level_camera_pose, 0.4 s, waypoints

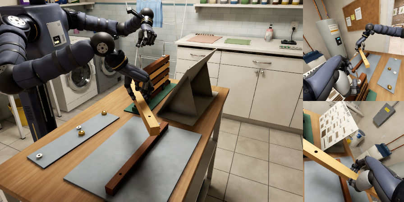R -52 338 691, 0 100 0, 97 0 26, 22, tips 15 32 123, 24 69 125, 6 69 124, -10 41 59, -21 38 54. L -58 246 1033, -32 85 -41, -42 26 87, 19, tips 17 -23 106, 17 -70 108, 6 -44 74, -10 -40 66, -21 -39 60. Base. Camera 550, -1 46 89, 100 1 0
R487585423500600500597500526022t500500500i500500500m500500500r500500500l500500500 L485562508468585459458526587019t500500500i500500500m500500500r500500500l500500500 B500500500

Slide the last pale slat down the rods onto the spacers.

R485562426500600500571500570007t504533484i498480494m499484494 L485561508468585459458526587019t500501500l499500500
